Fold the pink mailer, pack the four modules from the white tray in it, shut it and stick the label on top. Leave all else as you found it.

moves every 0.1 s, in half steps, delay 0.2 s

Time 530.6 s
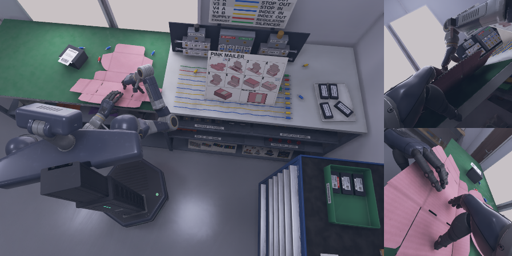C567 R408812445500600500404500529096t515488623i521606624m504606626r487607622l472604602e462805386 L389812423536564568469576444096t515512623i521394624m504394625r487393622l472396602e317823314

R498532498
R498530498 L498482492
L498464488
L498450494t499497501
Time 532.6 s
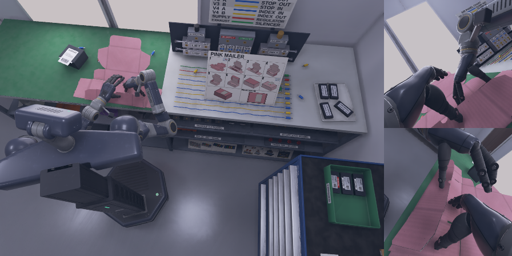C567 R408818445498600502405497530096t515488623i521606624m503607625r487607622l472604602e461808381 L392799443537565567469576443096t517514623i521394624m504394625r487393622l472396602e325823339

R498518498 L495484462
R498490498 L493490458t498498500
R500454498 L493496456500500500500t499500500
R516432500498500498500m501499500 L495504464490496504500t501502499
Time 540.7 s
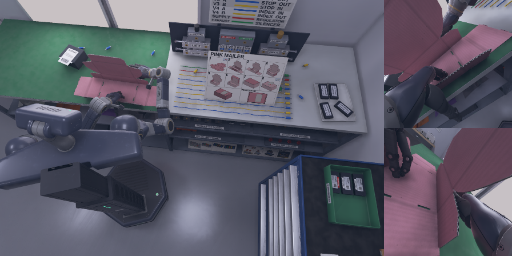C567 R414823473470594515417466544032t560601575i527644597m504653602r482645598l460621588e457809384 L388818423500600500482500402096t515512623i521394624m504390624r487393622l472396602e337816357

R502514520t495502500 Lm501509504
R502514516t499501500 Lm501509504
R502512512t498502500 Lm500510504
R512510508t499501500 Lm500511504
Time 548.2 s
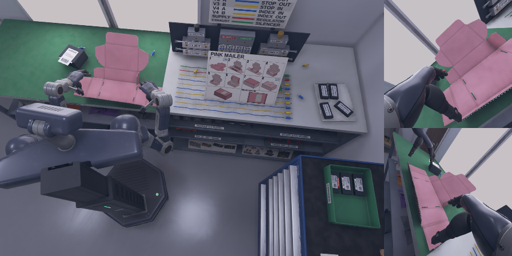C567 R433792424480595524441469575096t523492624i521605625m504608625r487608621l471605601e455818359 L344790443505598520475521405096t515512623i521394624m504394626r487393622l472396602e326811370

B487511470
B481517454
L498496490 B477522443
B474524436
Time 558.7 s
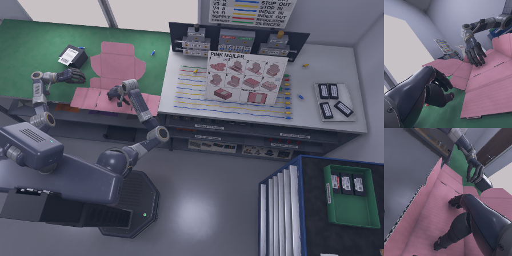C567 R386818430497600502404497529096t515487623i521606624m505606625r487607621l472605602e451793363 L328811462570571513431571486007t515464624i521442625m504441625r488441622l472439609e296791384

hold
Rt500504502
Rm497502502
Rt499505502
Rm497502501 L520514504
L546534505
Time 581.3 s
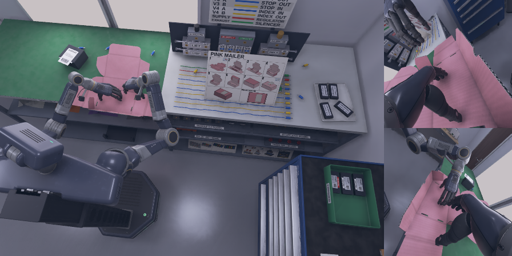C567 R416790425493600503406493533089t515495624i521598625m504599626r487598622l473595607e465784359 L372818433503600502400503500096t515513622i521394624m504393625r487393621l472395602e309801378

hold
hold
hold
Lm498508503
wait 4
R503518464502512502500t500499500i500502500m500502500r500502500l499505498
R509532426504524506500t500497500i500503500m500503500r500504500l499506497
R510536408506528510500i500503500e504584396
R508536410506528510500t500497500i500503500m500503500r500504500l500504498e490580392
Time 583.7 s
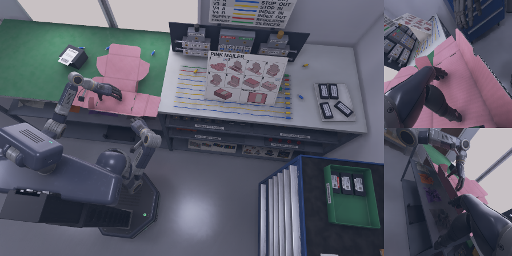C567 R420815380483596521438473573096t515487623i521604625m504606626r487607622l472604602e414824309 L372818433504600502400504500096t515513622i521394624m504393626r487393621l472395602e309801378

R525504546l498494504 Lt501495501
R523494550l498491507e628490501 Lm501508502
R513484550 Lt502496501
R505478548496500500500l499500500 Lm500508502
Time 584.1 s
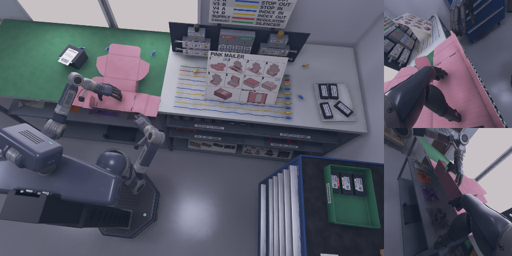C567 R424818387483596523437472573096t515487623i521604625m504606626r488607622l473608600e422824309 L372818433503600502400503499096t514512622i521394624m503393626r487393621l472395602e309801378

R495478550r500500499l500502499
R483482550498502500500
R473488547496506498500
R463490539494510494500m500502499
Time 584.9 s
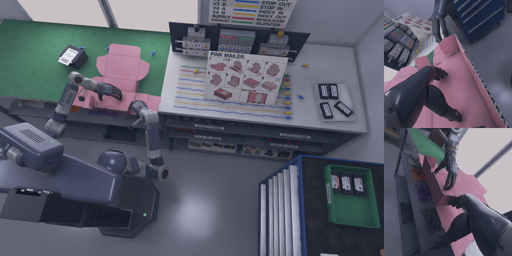C567 R418812406489598515441481578096t515487623i521603625m504606625r488607621l472605602e451815322 L372818434503600502400503500096t515513622i521394624m504394625r487393621l472395602e309801378

R448504487484512490500i501504498
R456510479490514492500i501503499
R463512475494510496500
Ri501501500 Lm499508503
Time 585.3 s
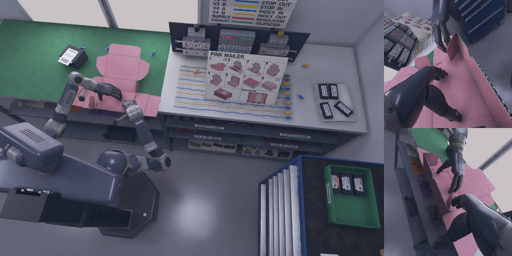C567 R406811405498600503448497585096t515487623i520606624m504607625r488607621l472605602e455811333 L372818434503600502400503499096t515513622i521394624m504394625r487393621l472395602e309801378

R498494502
R508474516i501499500
R516452522
R526428519i501498500 Lt500495501
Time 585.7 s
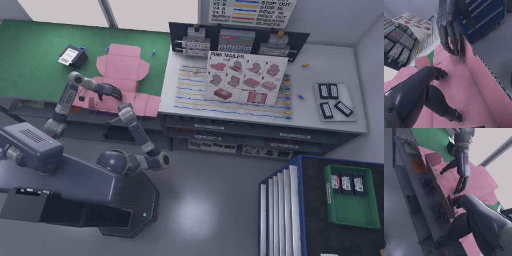C567 R402812401500600501452500588096t515488623i521608623m504607625r488607621l472605602e453811335 L372818434503600502400503499096t515513622i521394624m504394625r487393621l472395602e309801378

R532422515498502502500
R534438517496504510500i500499501
R536464519494506520500
R538488523491508528500
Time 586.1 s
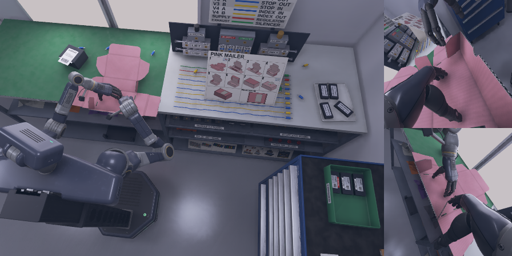C567 R407798405499600500453500588096t515488623i522606623m504607625r488607621l472605602e459802346 L372818434503600502400503500096t515513622i521394624m504393625r487393621l472395602e309801378

R539504525491508530500 Lm499508504
R539510525491510532500
R537512525491510532500e500514478 Lt499495501
R537512525489510532500 Lm499508503
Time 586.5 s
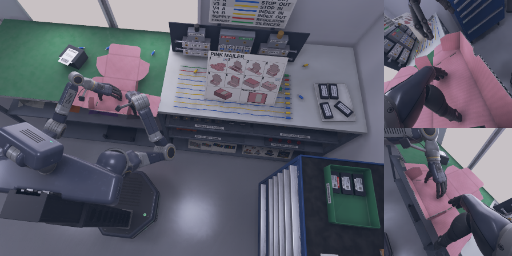C567 R414794409481598495458496590096t515488623i522606624m504607625r488607621l472605602e460802344 L372818434503600502400503500096t515513622i521394624m504393625r487393621l472395602e309801378

R539512525489510532500
R537512527491510532500 Lm499508502
R537512525491510532500
R537512525491510532500
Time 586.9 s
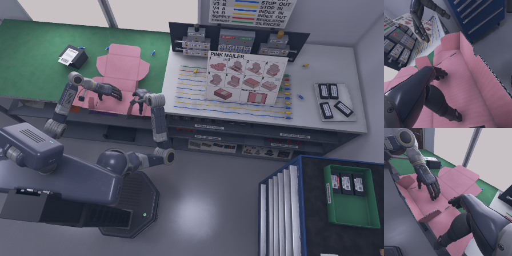C567 R421795414457590490466494594096t515488623i521606624m504607625r488607621l472605602e459805341 L372818434504600502400504500096t515512622i521394624m504394626r487393621l472395602e309801378

R537514527491510532500
R533518535491508528500
R529522551492506520500
R527528571496504510500
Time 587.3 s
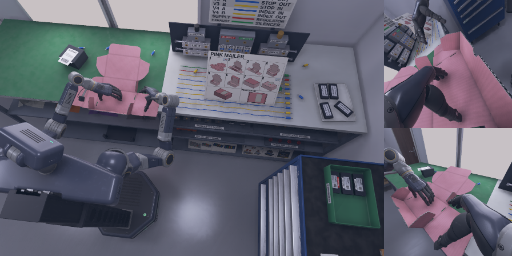C567 R428797419435575488474493596096t515488623i521606624m504607625r488607621l472605602e458806340 L372818434504600502400504500096t515513622i521394624m504394625r487393621l472395602e309801378

R526536586
R522538590
R516540584
R503540568 Lm499507502
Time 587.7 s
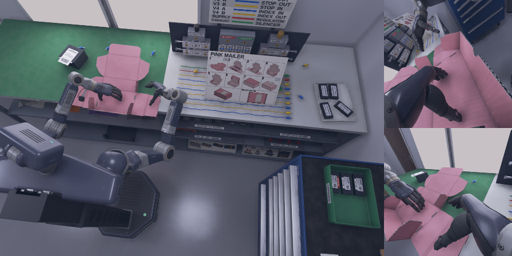C567 R434803433428568487477494597096t515488623i521606624m504607625r488607621l472605602e459801347 L372818434504600502400504500096t515513622i521394624m504394625r487393621l472395602e309801378

R491540552
R483538542
R481532532
R488518516
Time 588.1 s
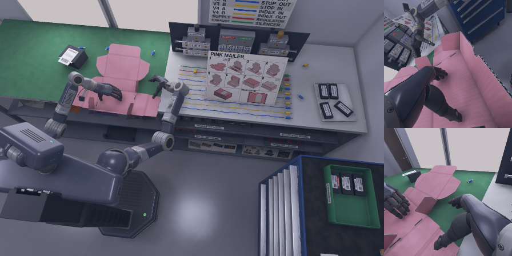C567 R436811448428568487477494597096t515488623i521606624m504607625r488607621l472605602e458794358 L372818434503600502400503500096t515513622i521394624m504394625r487393621l472395602e309801378

hold
hold
hold
hold
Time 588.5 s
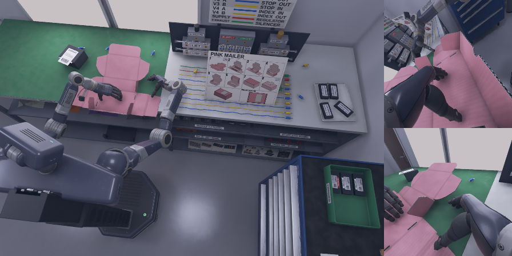C567 R433815452428568488478494597096t515488623i521606624m504607625r488607621l472605602e455793361 L372818434503600502400503500096t515513622i521394624m504394625r487393621l472395602e309801378

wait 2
R486502506500496500500
R474502509500494500500e496490510
R468502511500494500500
R468502509500492500500
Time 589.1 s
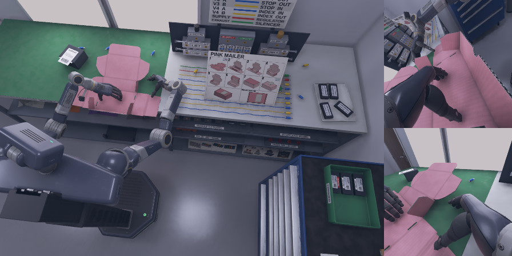C567 R432816452428568487477494597096t515488623i521606624m504607625r488607621l472605602e455793361 L372818434503600502400503500096t515513622i521394624m504394625r487393621l472395602e309801378

R466500505500490500500
R468498503500488500500 Lm500507503
R466494499500486500500i501503499 Lm500507503
R464492495500484500500
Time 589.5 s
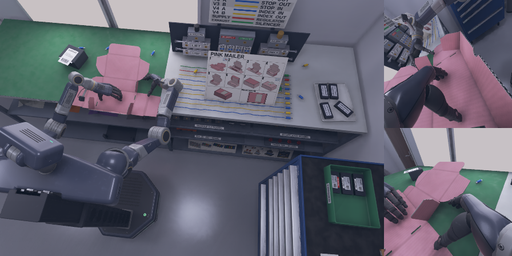C567 R426816454429569483471494596096t515488623i520603625m504607625r488607621l472605602e453791364 L372818434503600502400503500096t515513622i521394624m504394625r487393621l472395602e309801378

R468490491500484500500i502504498
R470490487502486500500
R470490481506490500500i503504498
R474492477508494500500i503507498 Lm503506503
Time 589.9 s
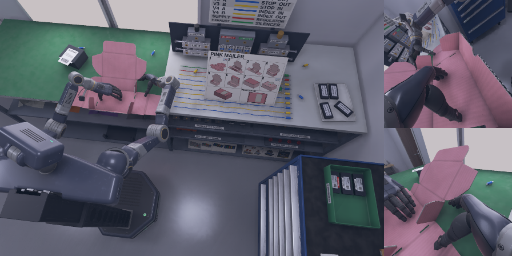C567 R420814452431568476462494592096t515487623i519604625m504607625r488607621l472605602e451789366 L372818434503600502400503499096t516513622i521394624m502394625r487393621l472395602e309801378

R479492474510496502500i503509497 Lt498495501
R479492472512496504500i504509497
R479496468516496506500i505508497 Lt497495501m503506503
R481500466516496506500 Lm503505503
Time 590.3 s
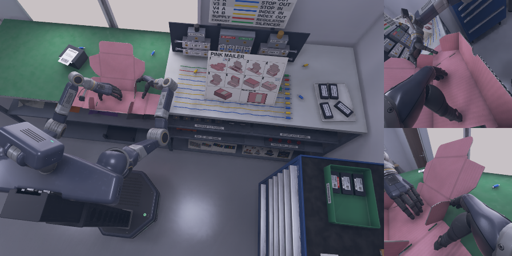C567 R416813447431569478460489591096t515487623i519603625m504607625r488607621l472605602e451795362 L372818434503600502400503498096t516513622i521394624m502394625r487393621l472395602e308801378

R483502468516496506500i506504498 Lm504505503
R483508468512494504500i506502499
R485514474508494502500i505501500 Lm504505502
R492520482i503500500 Lt497495501m504505502
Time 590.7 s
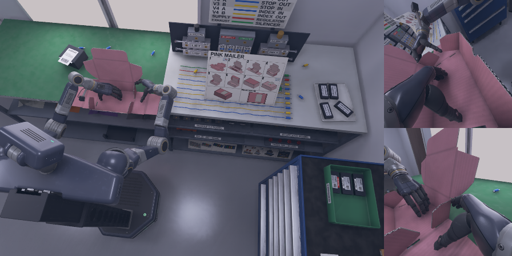C567 R415813441427567486461476589096t515487623i520609623m504607625r488607621l472605602e450803353 L372818434504600502400504498096t516513622i521394624m503394626r487393621l472395602e308801378

R496528492e502506490
R496534496i500497501 Lt496495500
R496532496t494499499 Lm505505502
Rt490499499i499496501
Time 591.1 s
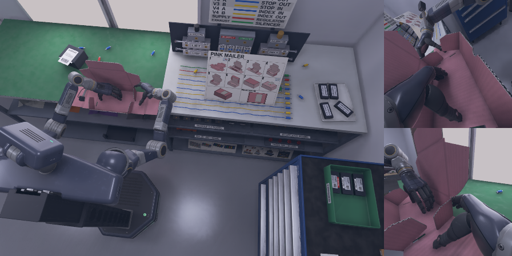C567 R413815438427567487460473587096t520488623i525610622m504607625r488607621l472605602e449806350 L372818434503600502400503498096t516513622i521394624m503394625r487393621l472395602e308801378

Rt487498499i498496502
Rt485498499i497495502 Lt496495501
Rt483498498
Rt481497498i498494502
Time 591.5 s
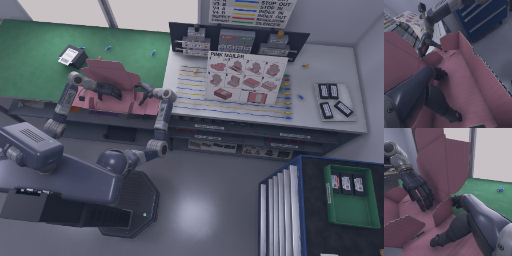C567 R413816438428567485459474587096t525489623i524609623m504607625r488607621l472605602e450805351 L372818434503600502400503497096t516512622i521394624m504393625r487393621l472395602e309801378

Rt480497497
Rt482497498i499495502
Rt479497497i500495502 Lm505506502
Rt478497497 Lt496494501
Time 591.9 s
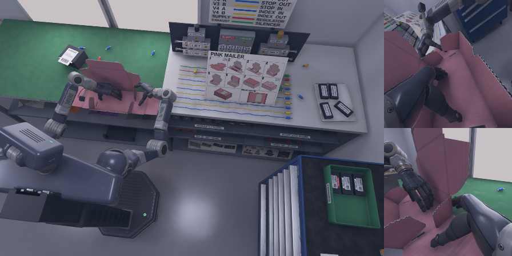C567 R413816438427567485459475588096t524489623i521607624m504607625r488607621l472605602e449805351 L372818434503600502400503497096t515513622i521394624m504393625r487393621l472395602e309801378

Rt475498496
Rt473498495
Rt473498495
Rt475498495
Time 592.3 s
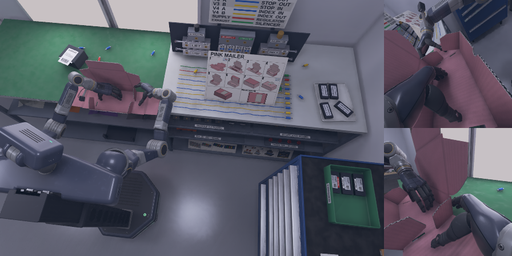C567 R413816438427567485460475588096t522488623i520606624m504607625r488607621l472605602e449806351 L372818434503600502400503497096t515512622i521394624m504393625r487393621l472395602e309801378

Rt477497495
Ri502495501
Rt479497496 Lm505507503
Rt477497495
Rt478496496 Lt495495501m505508503
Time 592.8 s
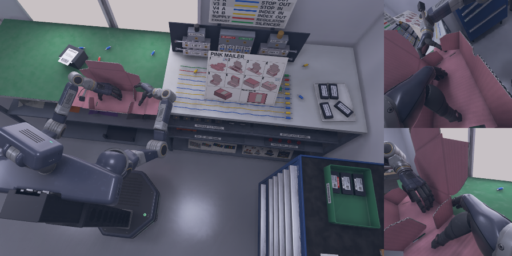C567 R413816438427567486460475588096t522488623i520605624m504607625r488607621l472605602e449806350 L372818434503600502400503497096t515512622i521394624m504393625r487393621l472395602e309801378

Rt479496496i501497501
Rt480496496i501496501
Rt481495496i501494502 Lm506508502
Rt482495496i501493502 Lt495495500
R498524494t483495496i501491503
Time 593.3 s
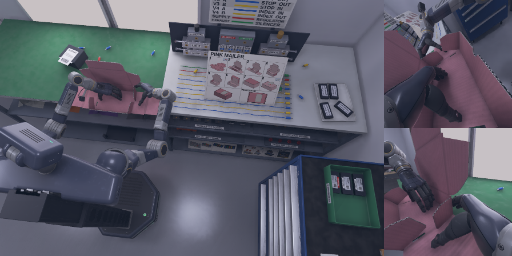C567 R413816438427567485460476588096t523488623i521604624m504607625r488607621l472605602e449806350 L372818434503600502400503497096t515513622i521394624m504393625r487393621l472395602e309801378

Rt482495496
Rt482495496i500491502 Lt494494501
Rt482495496i500490502 Lt495495501
Rt483495496i500490502 Lt496495501
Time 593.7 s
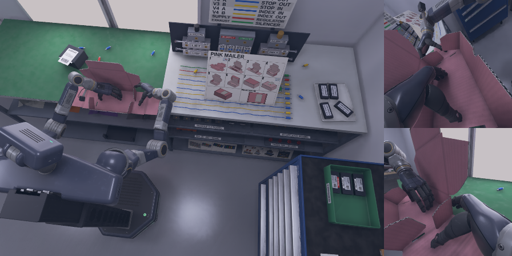C567 R413816438427567486460475588096t524488623i522603625m504607625r488607621l472605602e449806350 L372818434503600502400503497096t516513622i521394624m504393625r487393621l472395602e309801378

Rt486494496i500490502
Rt487494497i500489503 L498530492m505508503
Rt488494497 L498496492494502506500
R498522492504498500500 L498454494494500506500
L500414500498498504500t500500501
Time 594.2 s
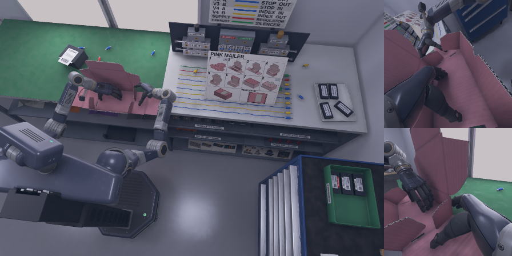C567 R413816439427567486460475588096t525486622i521601625m504607625r488607621l472605602e449806350 L372818434503600502400503497096t515511622i521394624m505393625r487393621l472395602e309801378

Rt483496497i499494501 L498396498t503500501i499503501m497500498r500504500l500502502
Rt485498498 L482412498500498498500t503501501m496497498e491460530
Rt485501500i499497500 L460432501502496492500t502494501i499507502m496496498
Rt486501500i500498500 L430460505502492484500t501493501i500508501m498503499r500506500l500504502
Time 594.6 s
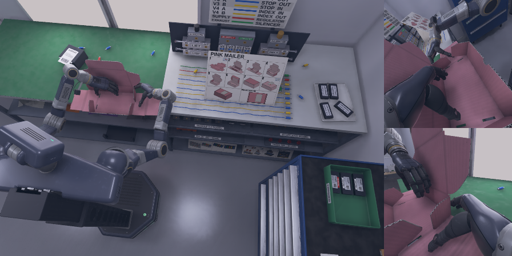C567 R413817438427567485460475588096t527482620i521596627m504607625r488607621l472605602e449806350 L371800434501600500400501495096t514509624i521395624m507401627r488395621l472396602e310795384

Rt486502501i500499500 L408482506502490476500t500491500i500510500m499507499r500509500l500507503
Rt485503501i500498500 L396494506501490474500t500490500i500511500m499511500r500513500l500509504
Rt484505502i500497501 L394496506503488474500t500494500i500506500m500512500r500513500l500506503
Ri501496501 L400500512503488474500t500488500i500511500m500512500r500513500l500506501
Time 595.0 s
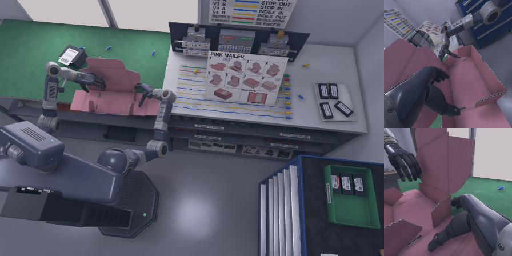C567 R413817438427567485460475588096t528482620i520597626m504607625r488607621l472605602e449807350 L356793435515599502402515489081t515501625i521406625m504403625r488403621l473406607e302795383

Rt483505501 L408506520503490474500t500488500i500508500m500512500r500512500l500508501
Ri501497501 L419518532505490472500t500489500i500511500m500512500r500512500l500512500
Rt482503500 L427532541507488470500t500490500i500512500m500512500r500512500l500511500
Rt482502500 L435538547507488468500t500491500i500512500m500512500r500512500l500510500
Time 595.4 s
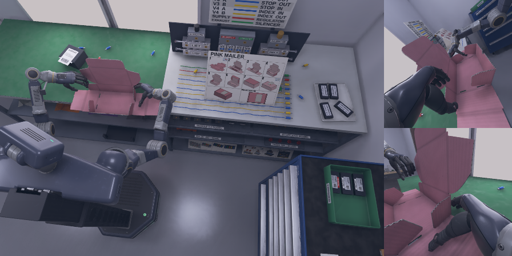C567 R413817438427567485459476588096t527483620i520597626m504607625r488607621l472605602e449806350 L335793439534594507408535482055t515488625i521417625m504418625r488419621l473415609e294801376

Rt482501499 L443540551507490468500t500491500i500512500m500512500r500512500l500511500
Rt482502500i501497500 L469544557507490470500t500490500i500513500m500512500r500511500l500511500
Ri501498500 L497546562509488474500t500489500i500512500m500511500r500505500l500511500
Rt482502500 L523546558510488476500t500489500i500506500m500505500r500505500l500505500
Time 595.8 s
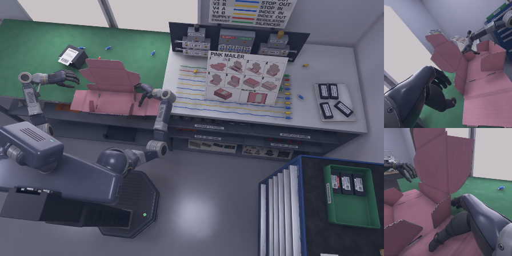C567 R412817438427567486460476588096t527482620i520598626m504607625r488607621l472605602e449807350 L322801450555582516421557477030t515477625i521432626m504433625r488434622l472430609e291803372

Ri501500500 L541542549508490480500t500497499i500503499r500503500l500504500
Rt481502500i501499500 L551530529506494488500t501486495i500509497m500505498l500502500
L554514509t500497499i500502499m500501499
Rt480502500i501497501 L554508497t501487496i500506498m500504498
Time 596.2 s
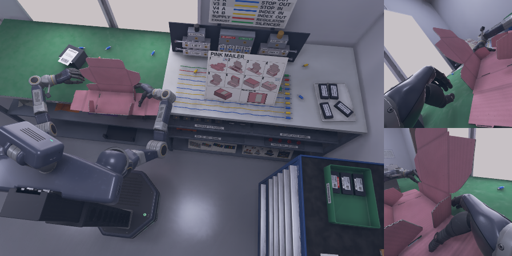C567 R412817438427567485460476588096t527482620i520598626m504607625r488607621l472605602e449807349 L328810463567570524434571475011t515467624i521441625m504440625r488440622l472438609e295802375

L552506491t502481492i499509496m500504498
Rt480502500i501496501 L532504477498500502500t503476489i499512495m500506498
Rt479502500i501495501 L507500462498500504500t502484492i500510496
L495496454498500506500t500511505i501496502m500496503e493524464
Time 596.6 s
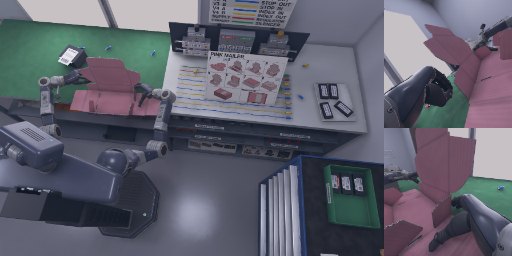C567 R412817438427567485460476588096t527482620i521598626m504607625r488607621l472605602e449807350 L339812462567570525435572476000t515455620i520446623m504445623r488441621l472439609e300805373

L495496452496500510500
Rt479503500 L503496454494502514500t500511504
Ri501497501 L511496456494504516500m500498500
Rt479504500 L521496458492508518500i500498500
